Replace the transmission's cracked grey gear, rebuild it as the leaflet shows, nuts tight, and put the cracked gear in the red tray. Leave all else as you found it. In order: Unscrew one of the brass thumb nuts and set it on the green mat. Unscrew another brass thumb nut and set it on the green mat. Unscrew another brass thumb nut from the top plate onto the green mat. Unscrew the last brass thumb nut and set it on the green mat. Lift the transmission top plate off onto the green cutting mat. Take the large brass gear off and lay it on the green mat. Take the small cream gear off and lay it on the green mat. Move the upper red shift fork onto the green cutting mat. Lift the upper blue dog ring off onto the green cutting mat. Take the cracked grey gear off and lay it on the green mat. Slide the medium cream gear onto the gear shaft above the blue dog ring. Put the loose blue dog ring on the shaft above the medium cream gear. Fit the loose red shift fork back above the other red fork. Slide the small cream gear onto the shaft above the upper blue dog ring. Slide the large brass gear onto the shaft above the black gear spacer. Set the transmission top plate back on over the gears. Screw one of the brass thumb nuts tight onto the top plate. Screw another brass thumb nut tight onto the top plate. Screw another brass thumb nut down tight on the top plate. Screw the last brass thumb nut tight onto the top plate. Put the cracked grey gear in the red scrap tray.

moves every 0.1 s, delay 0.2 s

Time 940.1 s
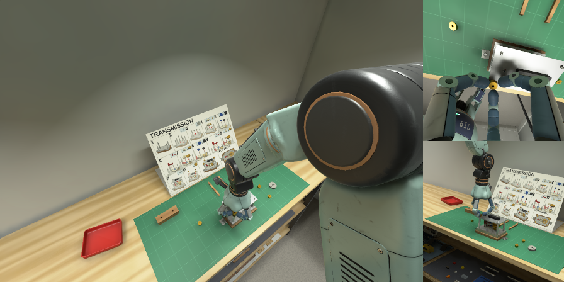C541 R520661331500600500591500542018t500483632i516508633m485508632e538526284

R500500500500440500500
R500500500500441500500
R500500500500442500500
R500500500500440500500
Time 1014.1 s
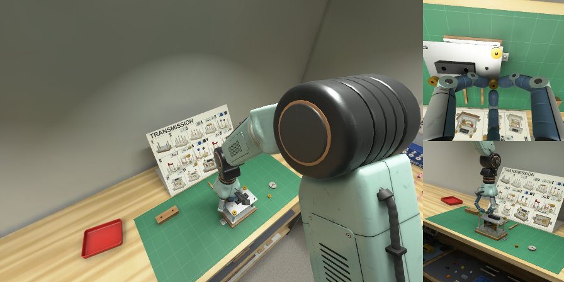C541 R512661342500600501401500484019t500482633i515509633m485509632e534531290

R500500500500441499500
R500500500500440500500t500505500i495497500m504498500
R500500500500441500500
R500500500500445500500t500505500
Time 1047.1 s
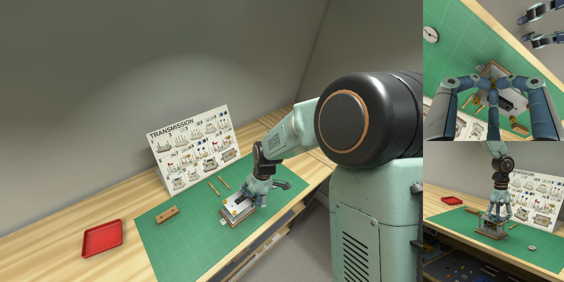C541 R541660345500600500420500441010t500486632i511506632m489507632e546530291

R500501499500559500500
R501501499500560500500
R501501499500559500500i497498498m505496497
R500501500500560500500t500503499i496498497m505495496
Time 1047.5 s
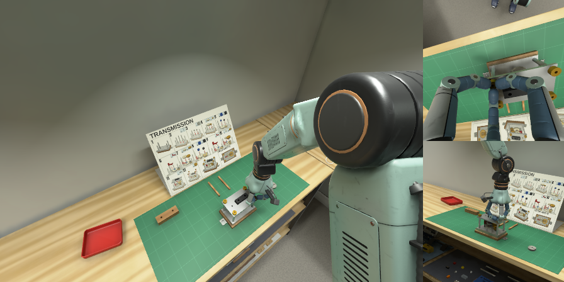C541 R541660345500600500404500527010t500487632i511506632m488507632e546530291

R501501499500561501500t500503498m506494495
R501501499500559501500t500504498i494497496m507494495
R501501499499560500500m507493494
R500501499499561500500t500504498i493496496
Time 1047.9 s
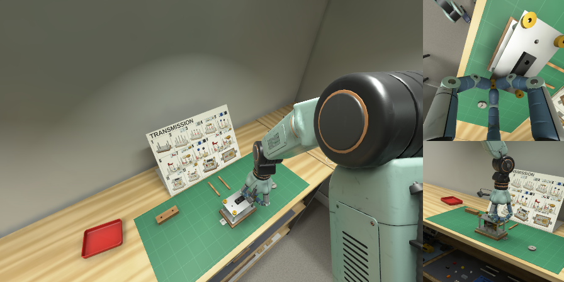C541 R541660346499600500461500592010t500487632i511506632m489508632e546530291

R500501499500560500500m507492494
R500501499500559500500
R500501498500560500500
R500501498500560500500
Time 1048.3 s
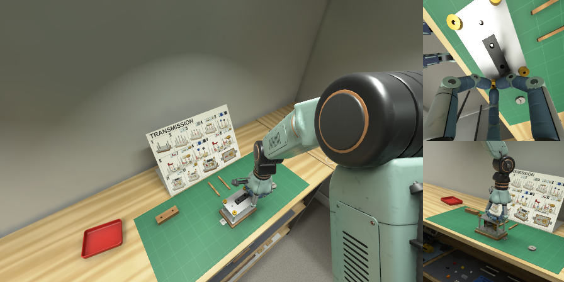C541 R541660346499600500547500588010t500487632i511506632m489508632e546530291

R500501498500559500500
R500501498500559500500
R500501498499560500500
R499501498499560500500
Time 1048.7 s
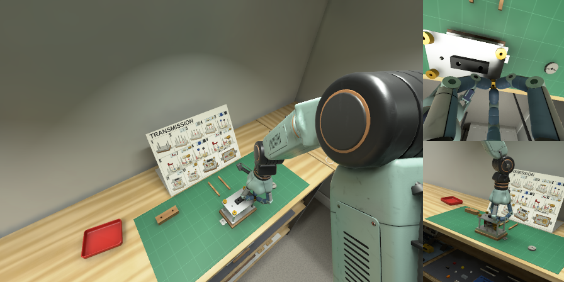C541 R541660346499600501596501529010t500487632i511506632m489507632e546530291

R499501499500559500500t500504498i494498496m505494495
R499501499500560500500t500501499i498499499m502498498
R499501499500552500500t500499500i501501500m499501500
R499500499500511500500t500497500i503502500m497502500
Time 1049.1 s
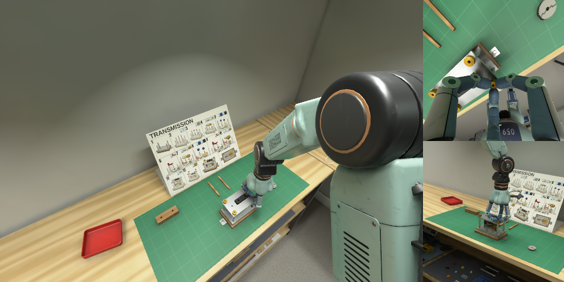C541 R541660346499600501582501443010t500487632i511506632m489507632e546530290

R499499499500465500500t500496500
R500498500500444500500t500498500
R500499501500441500500t500499500i502501500m498501500
R500500500500440500500m499500500
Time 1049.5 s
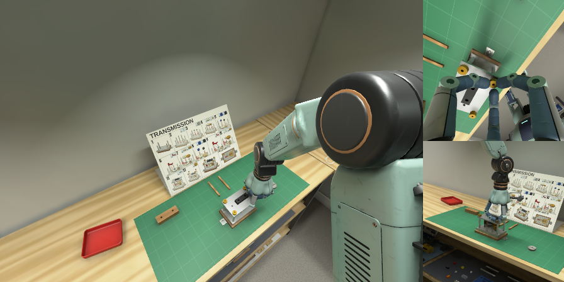C541 R541660345499600501563502423015t500484632i513507632m487509632e546530290

R500500500500441500500i501501500m499500500
R500500500501441500500t500499501
R500500500501440500500i500501501
R500500500500441500500
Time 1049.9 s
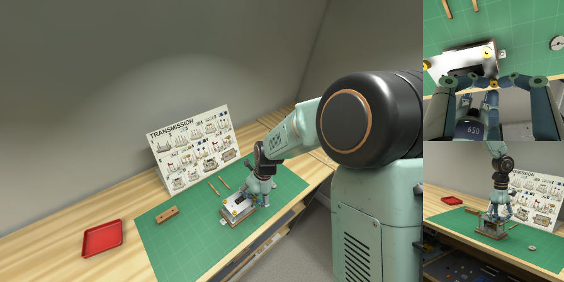C541 R541660345499600500600501500018t500483632i515508632m485509632e547530290

R500500500500441500500
R500500500500442500500
R500500500500440500500
R500500500500440500500
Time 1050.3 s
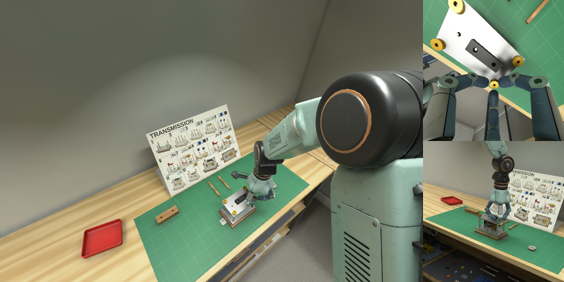C541 R541660345499600500562500578019t500482633i515509633m485509632e547530290

R500500500500441500500
R500500500500440500500
R500500500500440500500
R500500500500441500500
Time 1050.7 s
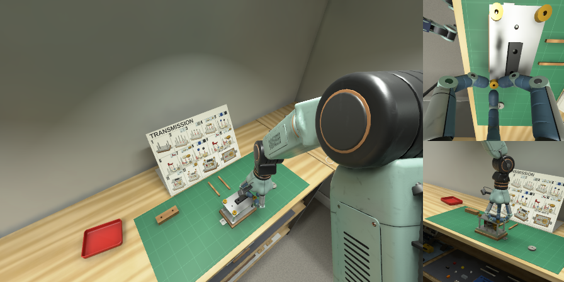C541 R541660345499600500477500597019t500482633i515509633m485509632e546530291

R500500500500440500500
R500500500501441500500
R500500500501440500500
R500500500500440500500
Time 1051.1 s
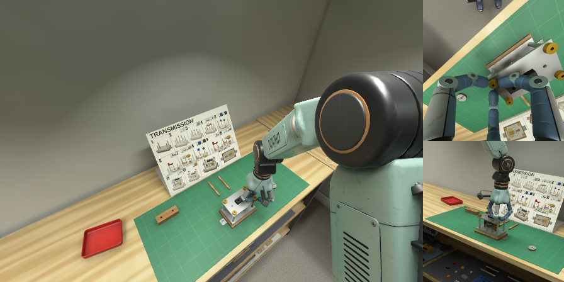C541 R541660345500600500410500544019t500482633i515509633m485509632e546530291

R500500500500440500500
R500500500500440500500
R500500500501440500500t500505500i495497500m504497500
R500501500501440500500
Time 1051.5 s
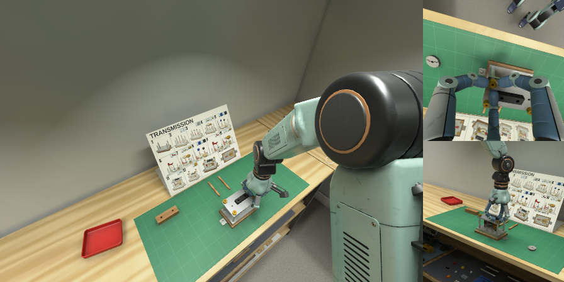C541 R541660345500600500410500457019t500482633i515509633m485509632e546530290

R501502500500445500500t500505500m504497500
R500502500500465500500t500499500i495497500m504498500
R500501500500488500500t500499500i499499500m502499500
Rt500502498i497498497m503499498
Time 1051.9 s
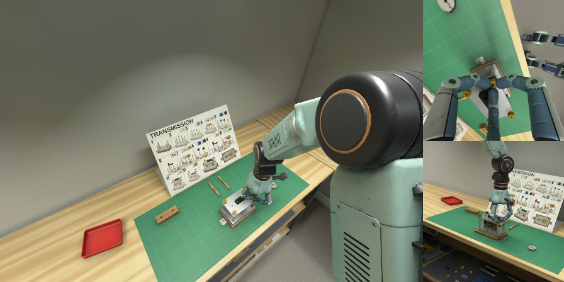C541 R541660345500600501467501406011t500486633i511507633m488507633e546530291

Rt500504498i495497496m505498497
R500502500500505500500
R500501500500524500500t500504498m505497496
R500501500500544500500i494496496m506497496
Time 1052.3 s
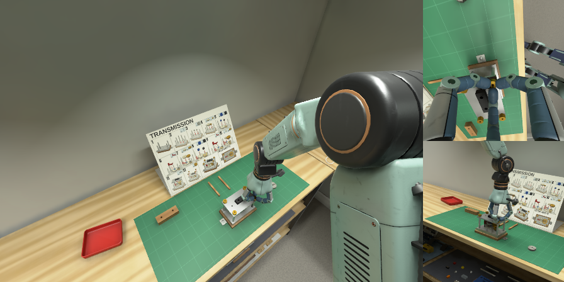C541 R541660345500600501487501401010t500486632i511506633m489506633e546530291

R500501500500553500500t500505497i493496495m506496495
R500501500499557500500i492496495m507496495
R500501500499556500500t500506496i491496494m508495494
R500501500500557500500
